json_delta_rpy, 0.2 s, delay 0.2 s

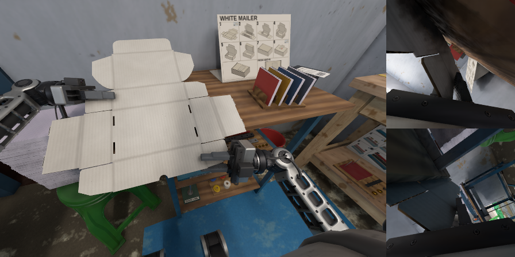R 302 -103 811, 18 98 6, -30 11 -95, 24. L 537 125 922, -15 -98 -9, 92 -11 -38, 19. Base. Head -15 42. Camera 121 -22 1111, 72 -19 -67, -26 -97 0

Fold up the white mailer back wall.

{"right": {"position": {"x": -0.5, "y": -0.1, "z": 11.8}, "rotation": {"roll": -0.7, "pitch": 7.8, "yaw": 0.0}, "grip": 0.11}, "left": {"position": {"x": -3.3, "y": -0.5, "z": 0.0}, "rotation": {"roll": 0.5, "pitch": -2.7, "yaw": 0.5}, "grip": 0.12}}
